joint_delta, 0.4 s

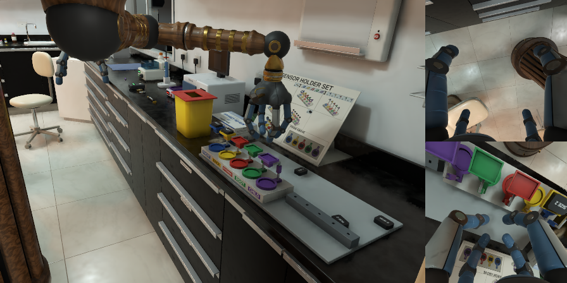R joints -31 86 94 111 96 88 64, 601 -444 139, 1 0 -100, 81 59 1, 47, tips 0 -33 179, 32 0 179, 0 33 178, -33 0 179. L joints 66 105 -87 132 -77 82 -25, 508 267 263, 0 0 -100, 0 -100 0, 195, tips 0 110 179, 110 0 179, 0 -110 179, -110 0 179. Torso joints 380. Base. Camera -336 -696 506, 83 40 -39, 45 -89 4

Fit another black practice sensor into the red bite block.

R599465517394531479336501t500500499i500500500m500500500r499500500 B500500500
